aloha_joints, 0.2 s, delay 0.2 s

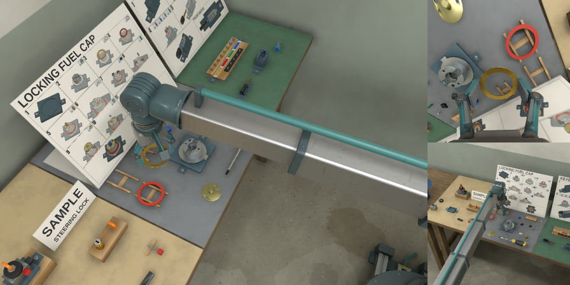R joints 23 92 233 214 0 -92 38, 887 -349 65, 0 0 -100, 87 48 0, 72. Torso joints 589. Base. Camera 748 157 828, -2 -58 -81, -100 2 1
[0.395, 1.613, 0.233, 0.214, 0.001, -1.611, 0.670, 0.75, 0.589, 0.000, 0.000, 0.000]

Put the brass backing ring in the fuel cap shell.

[0.484, 1.610, 0.202, 0.183, 0.001, -1.612, 0.642, 0.64, 0.589, 0.000, 0.000, 0.000]
